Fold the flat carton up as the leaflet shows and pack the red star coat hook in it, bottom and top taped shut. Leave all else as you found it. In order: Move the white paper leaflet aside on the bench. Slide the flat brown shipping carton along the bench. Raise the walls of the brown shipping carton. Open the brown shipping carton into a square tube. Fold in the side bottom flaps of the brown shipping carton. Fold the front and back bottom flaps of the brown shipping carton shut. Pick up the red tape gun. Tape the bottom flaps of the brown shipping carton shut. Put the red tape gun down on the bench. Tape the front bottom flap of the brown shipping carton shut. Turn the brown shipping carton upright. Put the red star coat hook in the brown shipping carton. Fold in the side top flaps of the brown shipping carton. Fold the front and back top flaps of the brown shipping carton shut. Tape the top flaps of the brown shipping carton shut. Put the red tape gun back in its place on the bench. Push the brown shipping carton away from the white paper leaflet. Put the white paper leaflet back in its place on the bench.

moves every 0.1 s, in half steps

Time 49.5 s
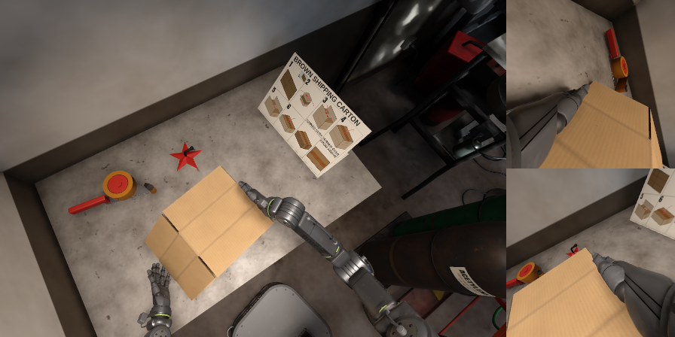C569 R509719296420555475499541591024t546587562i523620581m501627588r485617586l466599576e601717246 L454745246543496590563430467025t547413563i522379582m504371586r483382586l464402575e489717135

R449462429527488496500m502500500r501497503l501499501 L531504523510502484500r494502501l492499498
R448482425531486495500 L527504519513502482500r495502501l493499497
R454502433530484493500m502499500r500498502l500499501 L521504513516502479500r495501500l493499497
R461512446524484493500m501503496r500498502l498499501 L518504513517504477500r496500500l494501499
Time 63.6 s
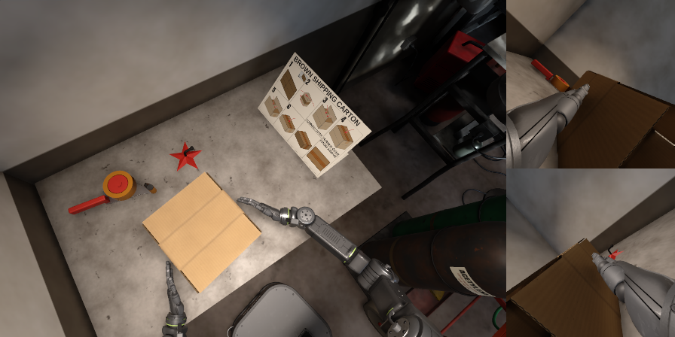C569 R520740286416512448447496585022t546587562i523620581m503623592r485622581l467603572e620718239 L472743239566499575575515435025t547413563i522379582m504371586r485379582l467397571e508724140

R507530493508492545500t500501500 L503506497501522507500
R503522494507494535500 L501504499501518507500
R501512496
R500504497501498510500
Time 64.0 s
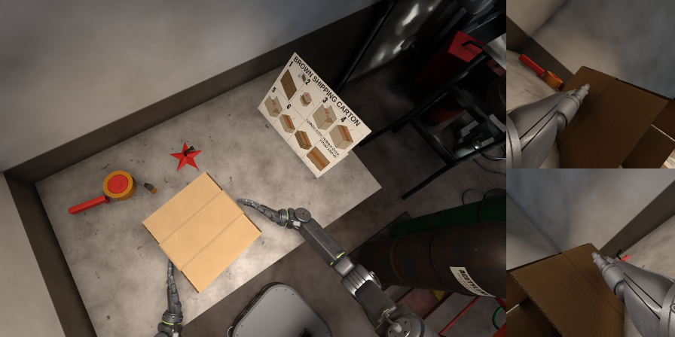C569 R520744286416498445446483583023t547588562i523620581m503626589r485622581l467603572e608722234 L472744239573501569568518429025t547413563i522379582m504371586r485379582l467397571e503723142

R501500496
Rt501500500m500499500 L501498499500500500500
Rm500503497 L501498499
hold
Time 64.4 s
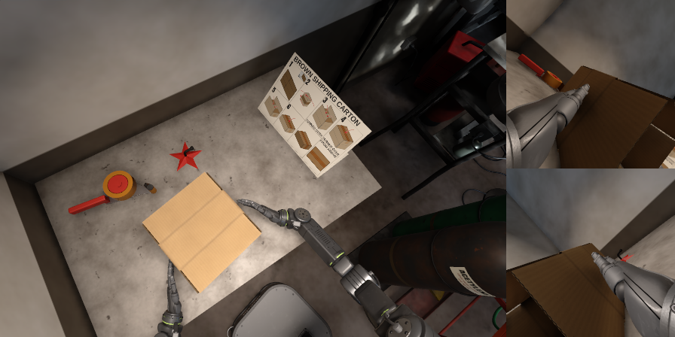C569 R521744285417497445446483582023t547587562i523620581m503626590r485622581l467603572e607722234 L472744239573501569568518428025t547413563i522379582m504371586r485379582l467397571e503723142

hold
R493498490m500500499 L504498499
R480498480500502500500t499500500m500500499 L509498497500502500500
R473498473 L514498503
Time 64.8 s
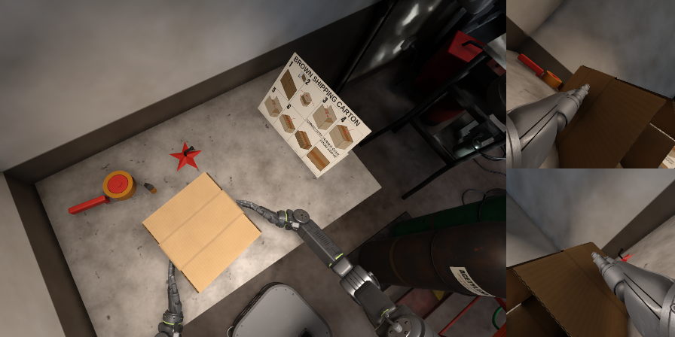C569 R519743284416497445446483583023t547588562i523620581m503626590r485622581l467603572e607722234 L473744239573501568567518428025t547413563i522379582m504371586r485379582l467397571e504723142

R473498473m500499500 L517500509
R479500476m500503496 L518500513
R482500479 L520500514
R487490484497500497500m500504495 L517490511497500497500
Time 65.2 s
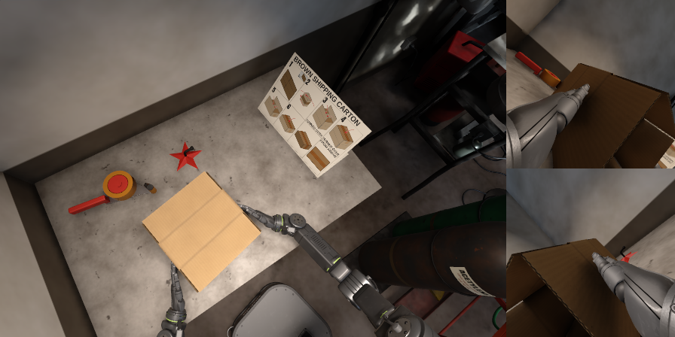C569 R515744280416497446447483583025t546587562i523620581m504630585r485622581l467603572e606723231 L475744240573501569567517428027t547413563i522379581m504368582r485378582l467397571e505723143

R492474489494498494500m500498502 L513474507494502494500
R497450494487494487500m500497503r500499501 L506450503486504489500m499504505e479498462
R500426497480490480500m501497503e573474546 L504424501479506482500m500505506e458490443
R500408497473486473500i500499502m501497503 L503408500472508474500m500506507
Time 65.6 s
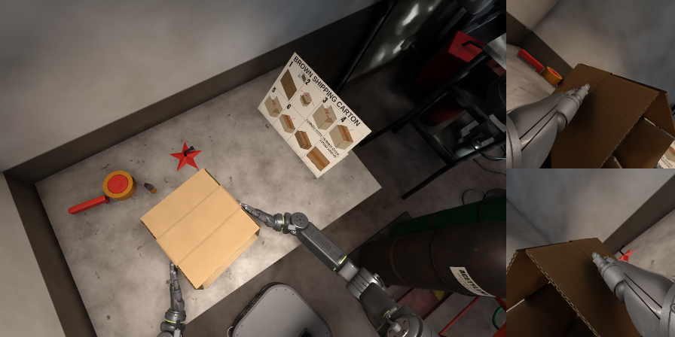C569 R515736281416500445445495584026t546587562i523621580m503631584r485622581l467603572e612722232 L475736241573501569568506427027t547413563i522378580m503368581r485377581l467397571e503723137

R500400497469486472500m501496503r500500501 L503400500470510470500i501502501m500507507r501501502
R500402500466484472500m501496503 L501400501470510467500m500506507r501502502
R499406501465484470500m501496503r500499502 L501406504469510466500
R496412504465484470500m501495503 L497410506469510466500m500508509r500501501
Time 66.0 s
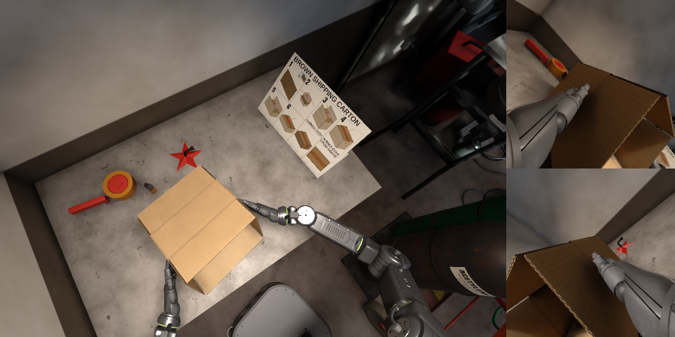C569 R515722282419502441442517580026t546587562i522621581m504631583r485623581l467603572e627710249 L475722241574500567566483427027t547413563i522379580m503368581r485377581l467397571e490717127

R496418504465484470500m501496502r501497503 L496416507469510466500m500509510r501502503
R496436504470488476500m501497501r501496504 L496434507476510473500i501502502m501509511
R499460501i500498502m501495503r501497503 L501460504486508483500i501502502m501510511r501503503
Rm500497503r500498502 L506482503i500501502
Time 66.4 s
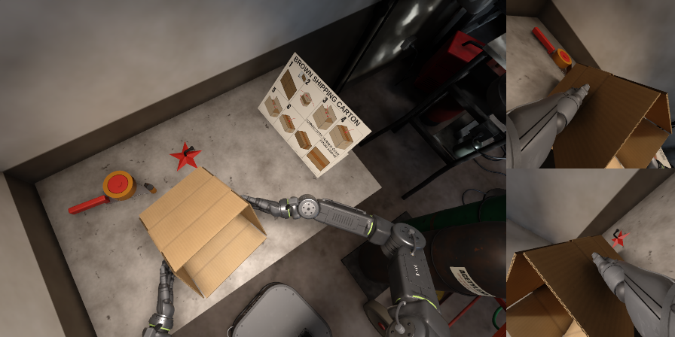C569 R515711283423504437443539572026t546587562i523622580m504630581r485622581l467603572e631694264 L473711242576498565560461430025t547413563i523381581m503369583r485379583l467397571e478709125

Rm500497504 Li499501502m501509510
Rm500497505 Li499500501m501509509
Ri500497503r501497503 Li500499499m501509509r500501501
Ri500497504m500496506r501497504 Li500499499m501509510r500500501
Ri500496504m500495507
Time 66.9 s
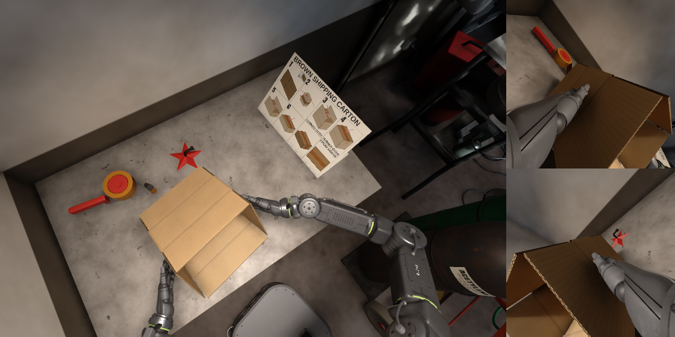C569 R515711283423504437443539572027t546587562i522622580m504631581r485623580l467603572e631693264 L473711242576499565559461430025t547413563i523380582m503370584r485379583l467397571e477709125

Rr501497504 Lr501500500 B500500499
Ri500496504 Lm502511511r500499499 B501499496
Rm500493508 Lm502510511 B502499493
Lm502511511 B503499491
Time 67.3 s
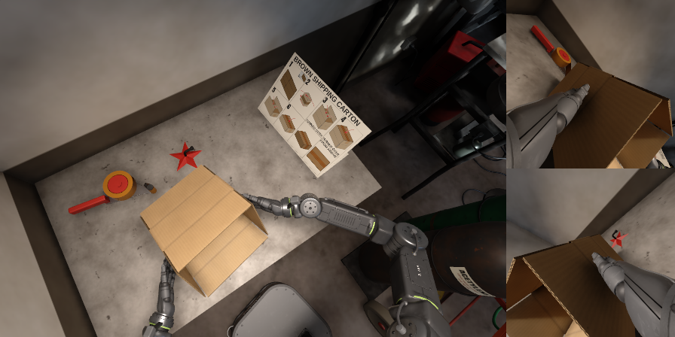C569 R517710284422504437444539573026t546587562i522621581m504631583r485622581l467603572e632693264 L474711243577499564559461429026t547413563i523380581m504370584r485378582l467397571e477709127

Ri500497504 Lr500500499 B504499489
Rm500493508 Lm501511511r500499499 B504498487
Ri500497504m500495506r500498502 Lm501512512 B504498485
Rm500494507 Lm501512512r500499498 B505497484
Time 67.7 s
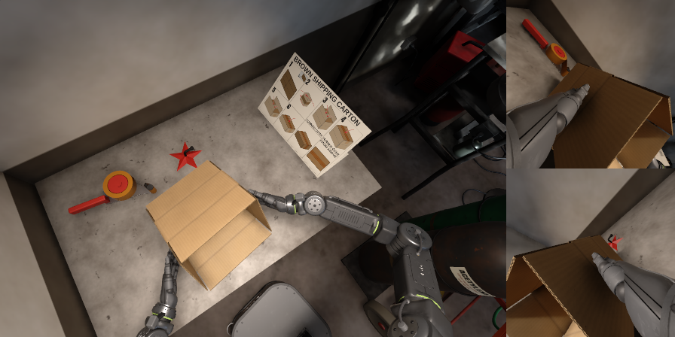C569 R520711288420504440447539575026t546587562i522620582m504630583r485622582l467603572e635693263 L476711248579499562556461427025t547413563i523380581m504370584r485378582l467397571e475708132

Ri500497503 Lr500499498 B505497483
Rr501498502 Lm501513512r500500499 B505497483
Rm501493508 Lm501513513r500501501 B505498482
B505498482
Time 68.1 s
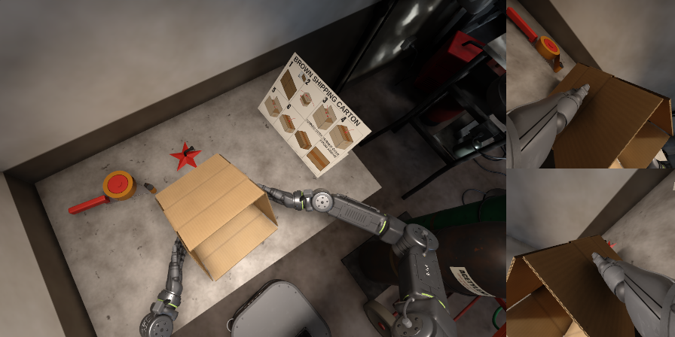C569 R526711293417504445450539578026t546587562i522620581m504631583r485622582l467603572e640693263 L480711256582499558553461425025t547413563i523380581m504371585r485378581l467397571e473708139

L510496501503506497500 B505497483
Rm500492509 B505497484
B505498486
Rm500491510 B504498487
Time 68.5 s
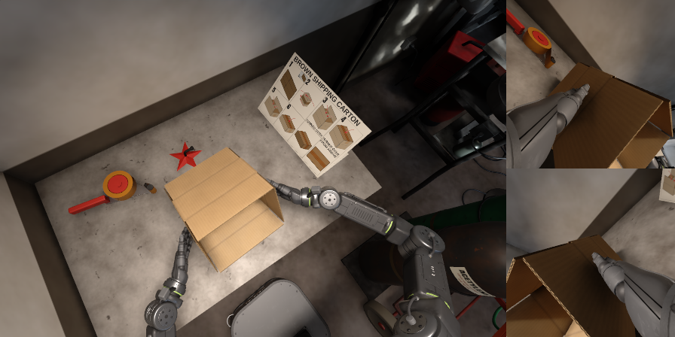C569 R532711298414504449454539580026t546587562i522620582m504631584r485621582l467603572e644693262 L484711262584498554549461422025t547413563i523380581m504370585r485379582l467397571e472709146

B503498489
Rr500498502 B502499491
Ri500498502m500490510 Lm502513512 B502500494
hold
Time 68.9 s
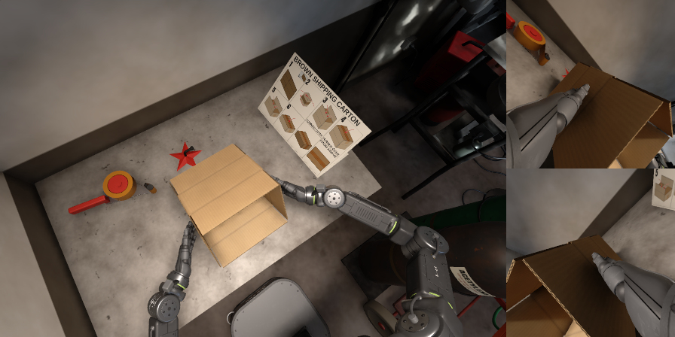C569 R535711300413504451456539581025t546587562i522620582m504630584r485621582l467603572e646693261 L486711265585498552547461421025t547413563i523380581m504370585r485379582l467397571e471709150

B500499499
Lm501513512 B500499498
Rm500490510 B501499495
Lm501513512 B503499493
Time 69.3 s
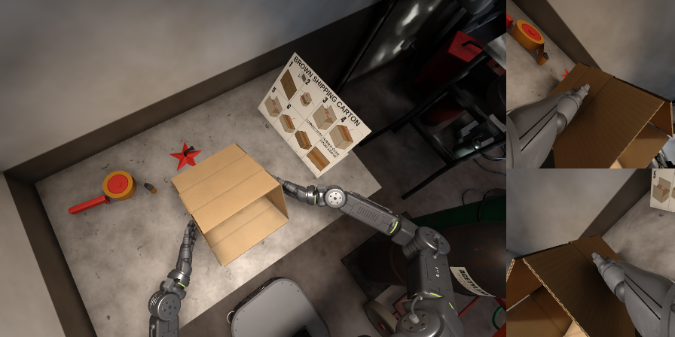C569 R536710300412504452457539581025t546587562i522620582m503630584r485621582l467603572e647693261 L487711266586498551547461421025t547413563i523380581m504371585r485379582l467397571e471708151

Rm501489511 B503499491
Ri501499502 B504499488
B504498486
B505497485
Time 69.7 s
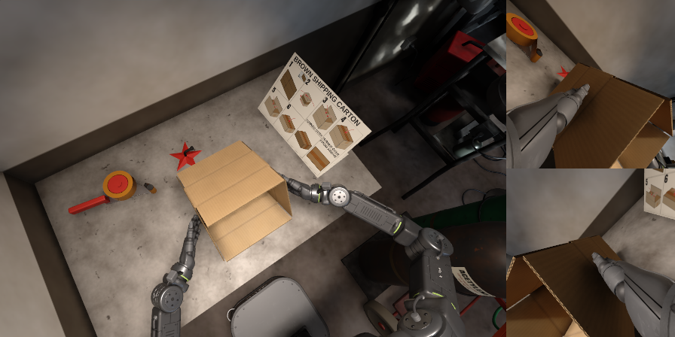C569 R540711303411504455460539583025t546587562i523620582m504630584r485621583l467603572e650693260 L490711271587498548544461419025t547413563i523380581m504371585r485379582l467397571e470708156

Ri501499501 Lm500513512 B505497484
Rm500488511 B505498482
Ri500498501m500488512r500499501 B505498482
Ri500499500 B505497482
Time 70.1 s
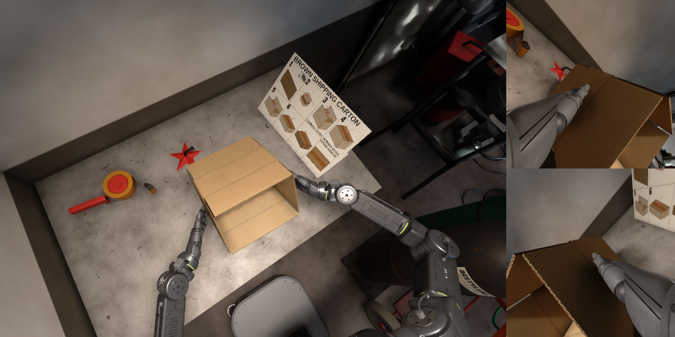C569 R547711307409504459464539585025t546587562i523620583m504629585r485620583l467603572e654693258 L495711277590499544540461417025t547413563i523380581m503371585r485379582l467397571e469708163

B505497483
Rr500501500 Lm502513512 B505498484
Ri500500499 B505498485
Ri500500498m501488511 B504498486
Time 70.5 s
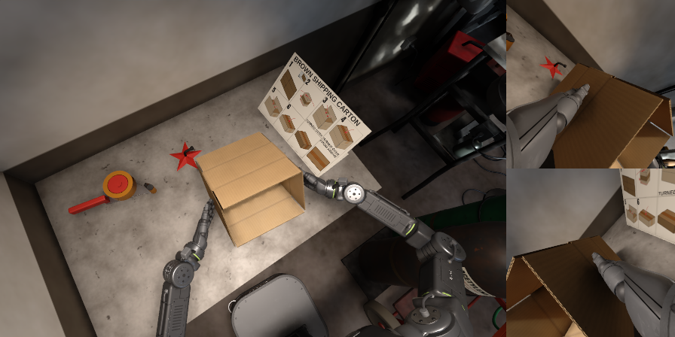C569 R553711311407504464468539586024t546587562i522619583m504629585r485622582l467603572e658693257 L500711283592499540536461415025t547413563i523380581m503371585r485379582l467397571e469708170

Ri501501498r500501499 B503498488
Ri501501498r500500499 B503499491
Ri501501497 Lm503514512 B502499493
Ri500501497 B501499496
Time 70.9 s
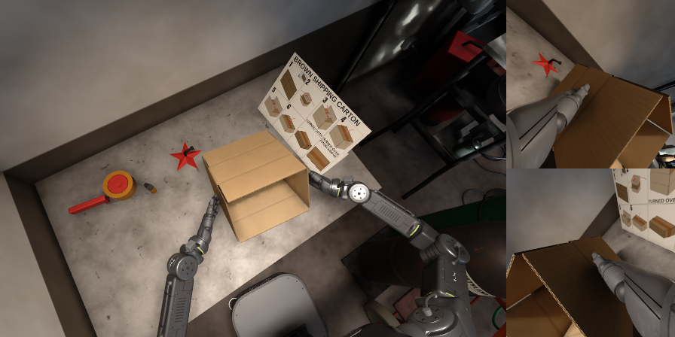C569 R557711312406504466471539587025t546587562i523620583m504629585r485621582l467603572e660693256 L503711287593499537534461414025t547413563i523380581m503371585r485379582l467397571e469708175

Ri500502496 B500499498
Ri500502495 Lm502514512 B501499496
Ri500503494m500487512 Lm501514513 B502499492
Ri500503494 Lm501514513 B503499490
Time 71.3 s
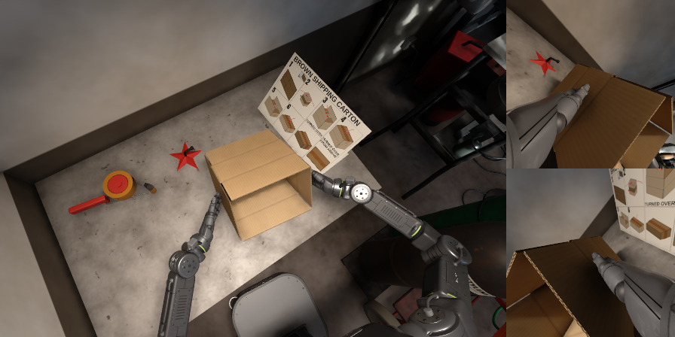C569 R559710313405504468472539588026t546587562i523621579m504630584r485622581l467603572e661693255 L505711288593498536532461414024t547413563i523380581m505372586r485379582l467397571e469708177

Ri500500501m501486513 B503499493
Ri500500501m501486514 Lm500512511
Ri500498503r500499501
Ri500498503m501485515 L510496498m500511510
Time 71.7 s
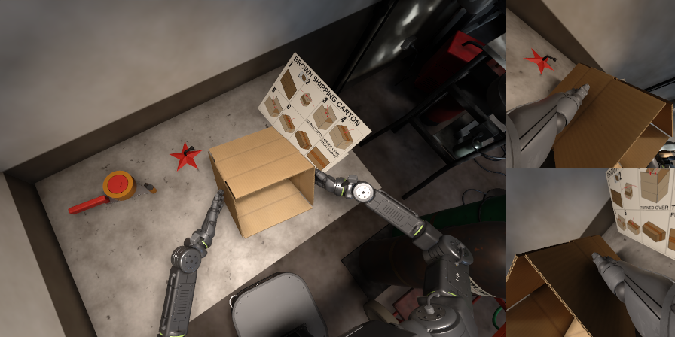C569 R561711314405504469473539588027t546587562i523622579m503631583r485622581l467603572e662693255 L506711290594499535531461414024t547413563i523380581m504372587r485379582l467397571e469708179

Rr500499502
Rm502485515
Rm502484515r500500501 Lm501511510
Rr500500499
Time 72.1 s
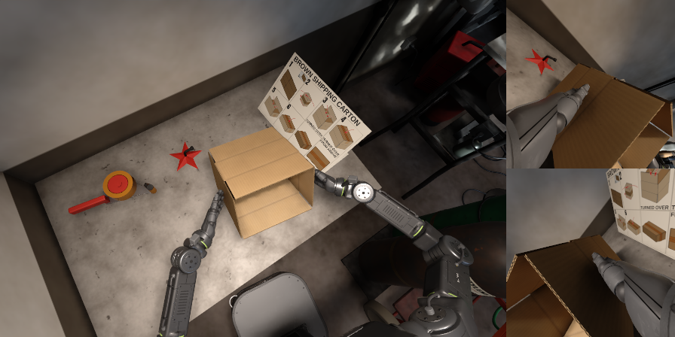C569 R561711314405504469473539588026t546587562i523621581m503630584r485622582l467603572e662693255 L506711290594499535531461414024t547413563i523380581m504372586r485379582l467397571e469708179

hold
Rm501484514 Lm501511511
hold
Rm501485513
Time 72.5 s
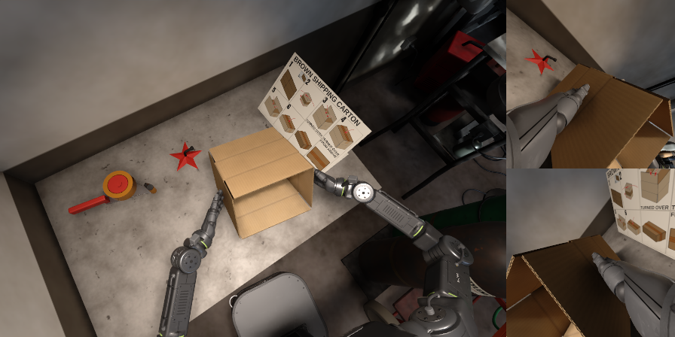C569 R561711314405504469473539588025t546587562i523621581m504628586r485620584l467603572e662693255 L506711290594499535531461414025t547413563i523380581m503370584r485378582l467397571e469708179

Rr500499500 Lm501513513
Rm501486512
R491496491497492503500r500501498
R490488493490490502500m501487511r500503497 L511488496494506493500
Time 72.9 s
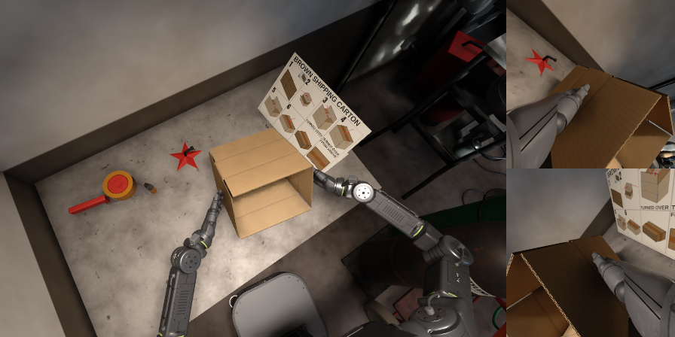C569 R561711314405504469473539588024t546587562i523621581m504627587r486618586l467603572e662693255 L506711290594499535531461414026t547413563i523380581m503369584r485378581l467397571e469708179

R489480495483486499500r500503496 L511480496489504491500
R488474497479484497500r499503496 L510472493483506488500
R486470498476482495500 L508468493481504485500m502514514
R476466495470480493500r499502497 L501464487475502482500m502515514
